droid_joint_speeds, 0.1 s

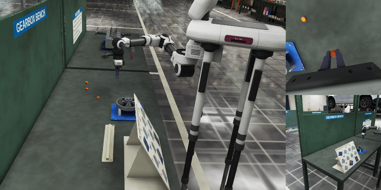R joints 61 103 -84 114 -77 90 26, 685 -23 122, 1 -1 -100, 46 -89 1, 16. Torso joints 634. Base. Camera 76 1652 786, 22 -89 -41, -96 -27 7

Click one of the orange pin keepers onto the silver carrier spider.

[-0.35, 0.08, 0.01, 0.31, 0.07, -0.11, 0.66, 0.93, 0.000, 0.000, 0.000, 0.00]
